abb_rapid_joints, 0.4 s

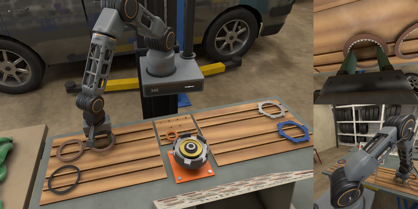R joints 38 43 101 0 35 -43, 427 -288 39, 0 0 -100, 9 -100 0, 54. Torso joints 541. Base. Camera 1009 -102 673, -77 5 -64, 11 99 -5
MoveAbsJ [38.1,43.3,101.2,0.0,35.2,-43.5], vmax, fine, tool0;
g_MoveTo 53.8;
Set_torso [540.8];
Set_base [0.0,0.0,0.0];

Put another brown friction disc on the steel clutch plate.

MoveAbsJ [28.6,36.6,105.7,-0.1,37.5,-34.0], vmax, fine, tool0;
g_MoveTo 56.4;
